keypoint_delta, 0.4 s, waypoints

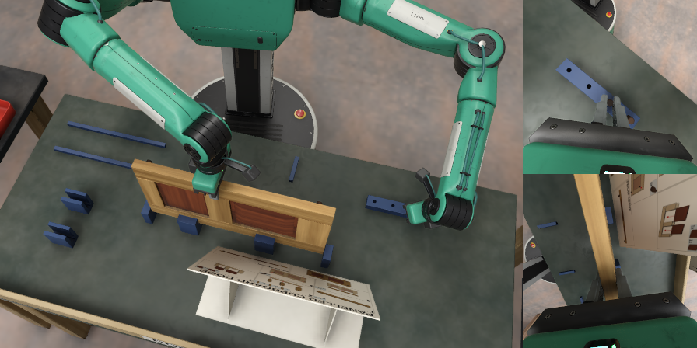R -105 991 490, 0 100 -1, -27 -1 -96, 21. L 391 1205 540, -10 89 45, 97 -2 26, 11. Base. Camera 1244, -1 88 47, 100 1 0

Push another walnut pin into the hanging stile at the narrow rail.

R500508499495500482506500523 L499480500491500497512499503 B500500500
